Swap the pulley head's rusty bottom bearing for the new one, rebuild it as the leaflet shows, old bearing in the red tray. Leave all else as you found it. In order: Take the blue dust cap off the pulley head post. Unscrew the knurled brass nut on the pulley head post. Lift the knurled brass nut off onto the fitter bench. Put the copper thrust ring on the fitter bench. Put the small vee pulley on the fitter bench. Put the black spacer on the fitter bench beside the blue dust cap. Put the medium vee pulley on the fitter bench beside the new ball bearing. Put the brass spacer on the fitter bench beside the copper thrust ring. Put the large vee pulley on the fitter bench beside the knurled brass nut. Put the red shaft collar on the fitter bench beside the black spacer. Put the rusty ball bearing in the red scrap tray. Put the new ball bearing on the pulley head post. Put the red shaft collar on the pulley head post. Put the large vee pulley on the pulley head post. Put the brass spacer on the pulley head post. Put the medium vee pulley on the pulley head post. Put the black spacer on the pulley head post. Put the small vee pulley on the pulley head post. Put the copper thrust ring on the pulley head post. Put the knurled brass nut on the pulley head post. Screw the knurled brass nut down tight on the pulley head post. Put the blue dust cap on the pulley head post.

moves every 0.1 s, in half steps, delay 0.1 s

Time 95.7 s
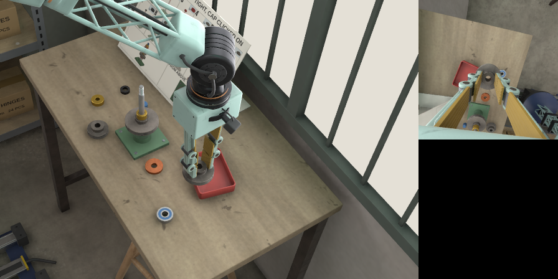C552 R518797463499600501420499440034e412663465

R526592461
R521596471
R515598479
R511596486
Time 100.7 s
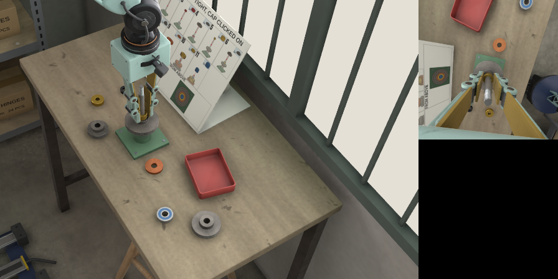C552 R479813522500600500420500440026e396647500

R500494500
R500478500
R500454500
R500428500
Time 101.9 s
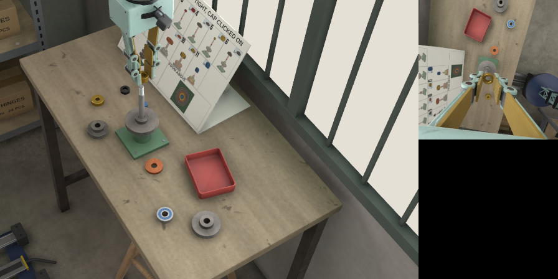C552 R482774516500600500420500440026e382631493

R531552429
R529570431
R525576439
R522582445
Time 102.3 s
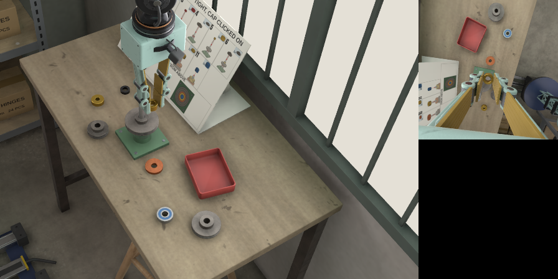C552 R488788501499600501420500440026e391638485

R520586451
R518588455
R516592461
R513594467
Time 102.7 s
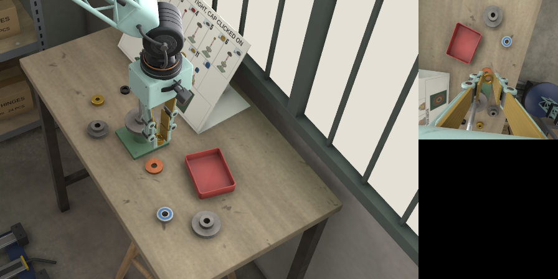C552 R492807491499600500420499440026e401649481

R511596472
R507598478
R505594486
R502580492
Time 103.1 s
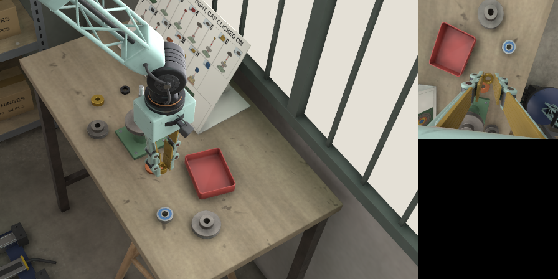C552 R494828486499600500420499440026e410661479

R500558498
R500532500
R500514500
hold
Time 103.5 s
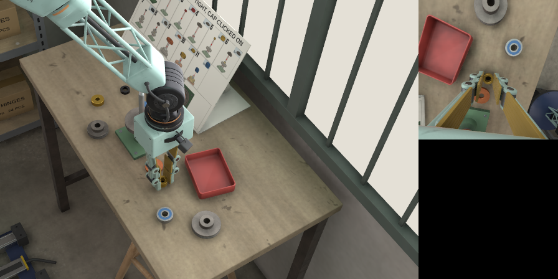C552 R494837486500600500420500440026e414666479

hold
hold
R500500500500500500517
hold
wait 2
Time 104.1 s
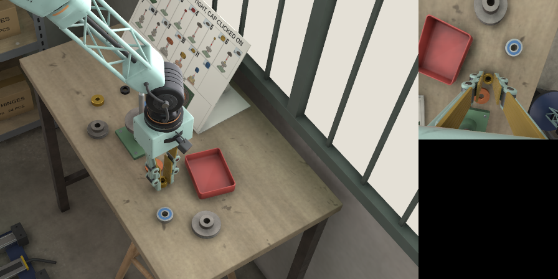C552 R494837486500600500420500440031e414666479

hold
hold
R500494500
R500480500
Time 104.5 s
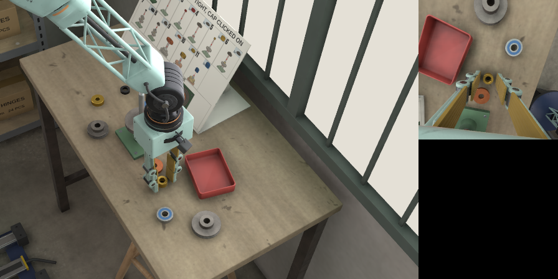C552 R494837486500600500420500440043e414666479

R498458506500500500507
R495436520
R490426540
R481432561
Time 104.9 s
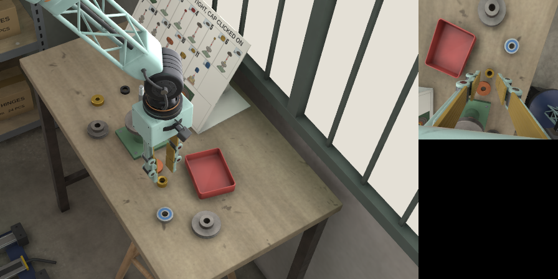C552 R493824490501600500420501440043e408658481

R477444577
R472456583
R468466585
R462474586
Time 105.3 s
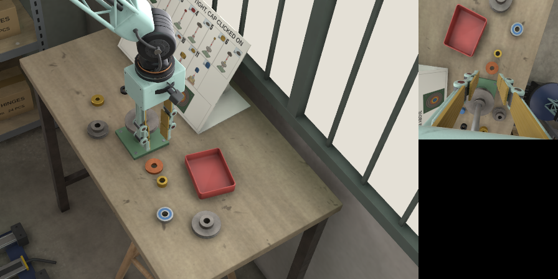C552 R488814505501600499420500440050e402651489

R461486578
R465502563
R476514541
R487526517
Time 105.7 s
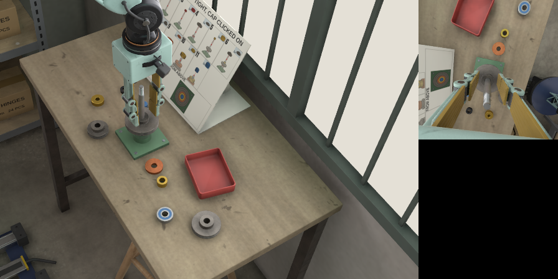C552 R479813522501600499420500440050e396647500

R496524504
R502512498
hold
hold
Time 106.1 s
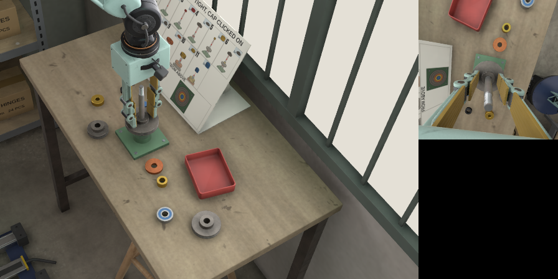C552 R479816522500600500420500440050e397649501

hold
R500500500500500500460
R500500500500500500460
R500500502500500500460
hold
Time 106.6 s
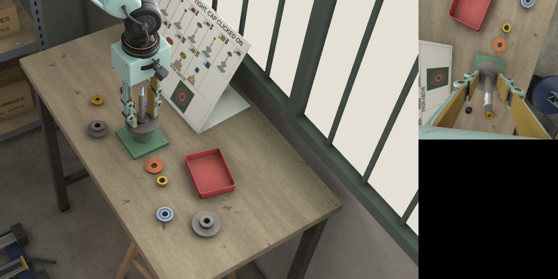C552 R479816522500600500420500440041e397649501

R500500500500500500460
hold
R500494500
R500478500
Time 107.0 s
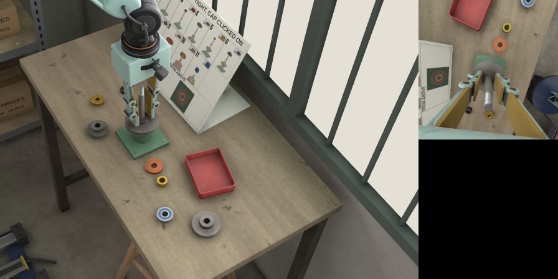C552 R479816522500600500420500440034e397649500

R500450500
R500418500
R500396500
R500390500
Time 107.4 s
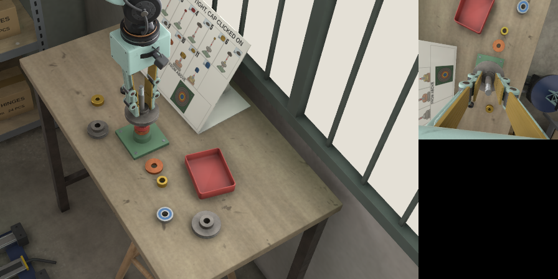C552 R479800522500600500420500440034e391641499

R500392500
R500394500
R496404506
R485424517
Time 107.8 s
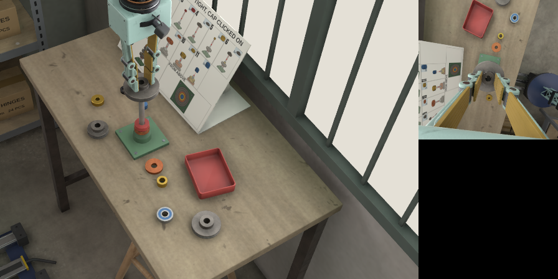C552 R479778523500600500420500440034e381631497

R472456537
R458496556
R449528568
R449548570
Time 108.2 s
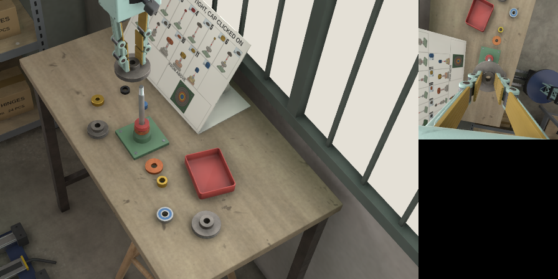C552 R470776534501600499420500440034e375628502

R451556568
R451562564
R451564562
R455564560
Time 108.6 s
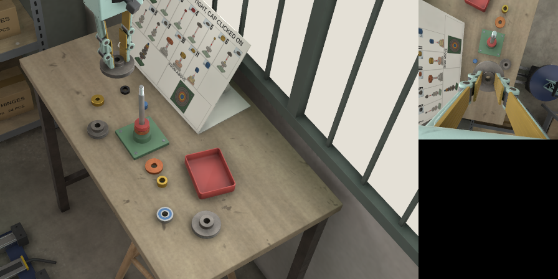C552 R459790548501600499420500440034e375631512

R457568558
R458570556
R458572556
R458572554
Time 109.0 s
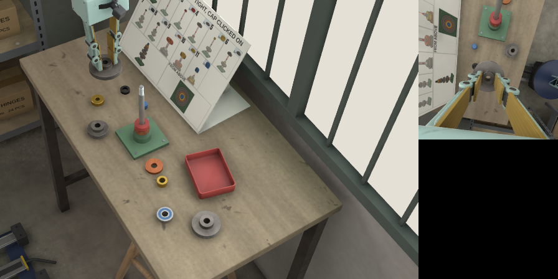C552 R450807561500600499420500440034e377637523

R462576552
R462576550
R468576543
R477568529
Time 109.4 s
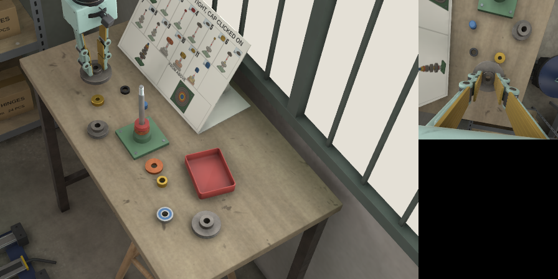C552 R441825572501600499420500440034e380647534

R487552515
R496528506
R498510500
hold
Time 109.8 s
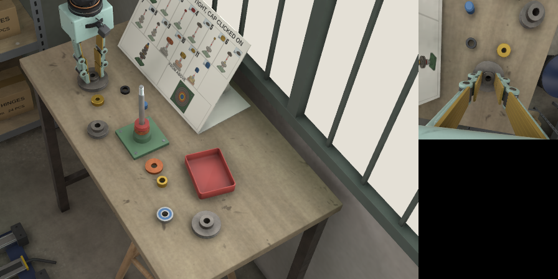C552 R440833574500600500420500440034e383652538

hold
R500496500
hold
hold
hold
R500500500500500500517
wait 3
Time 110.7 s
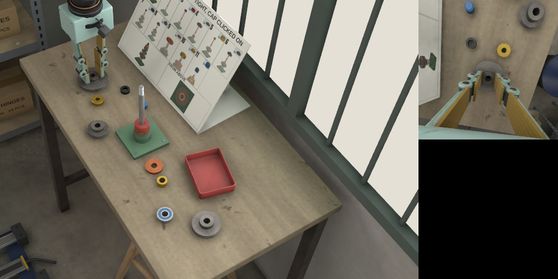C552 R440833574500600500420500440047e383652538

hold
hold
R500496500500500500503
R500482498
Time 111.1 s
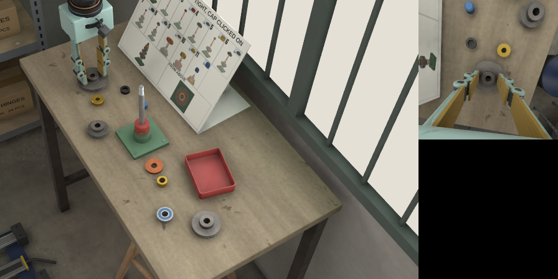C552 R440833574500600500420500440053e383652538

R507468488
R526456465
R545454442
R555458424
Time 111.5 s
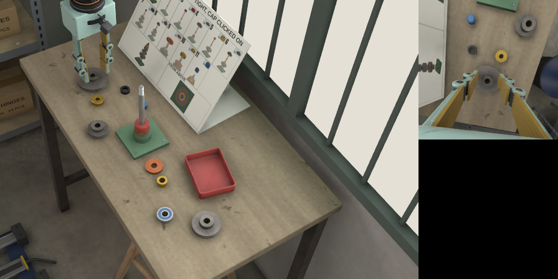C552 R445824567501600500420500440054e382646531

R560468418
R564476415
R564478413
R566482415
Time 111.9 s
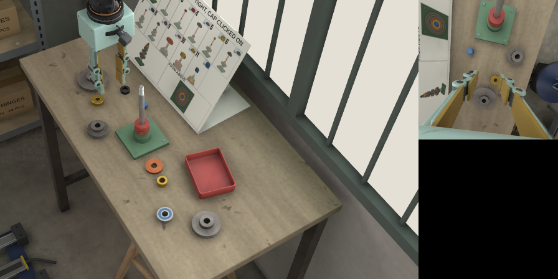C552 R459818549500600501420500440054e388645517

R564488413
R566494413
R562502417
R555516428
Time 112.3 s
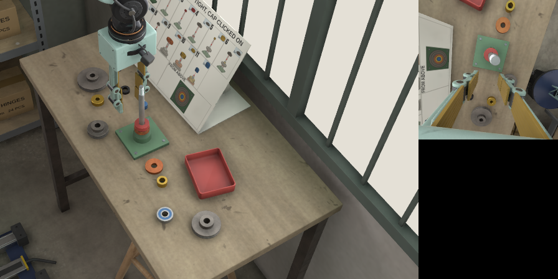C552 R473816530499600501420500440054e395647505

R542528446
R521534471
R506532492
R498518502
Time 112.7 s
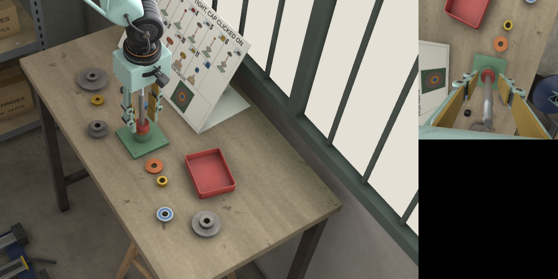C552 R479823522499600501420500440054e401653501

R498504502
hold
hold
R500500502500500500460
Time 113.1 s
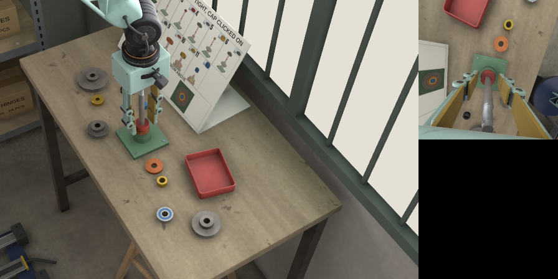C552 R479823522500600500420500440054e400653501

R500500502500500500460
R500500500500500500460
R500500500500500500460
R500500500500500500490
